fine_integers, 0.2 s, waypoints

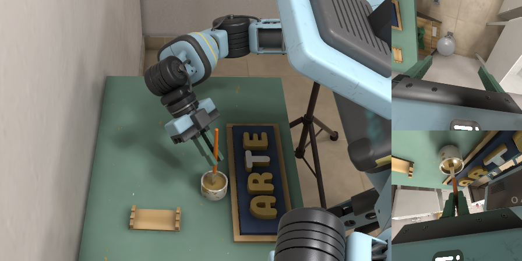R 450 2 118, -51 51 -70, -72 -70 1, 9. L 395 477 330, 0 0 -100, 0 100 0, 110. Base. Camera 525 749 1016, -3 -68 -73, -100 2 2
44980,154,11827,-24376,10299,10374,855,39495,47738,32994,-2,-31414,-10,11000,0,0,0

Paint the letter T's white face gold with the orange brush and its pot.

44911,96,10939,-24375,10310,10354,0,39486,47749,32988,-1,-31415,-2,11000,-15,24,0
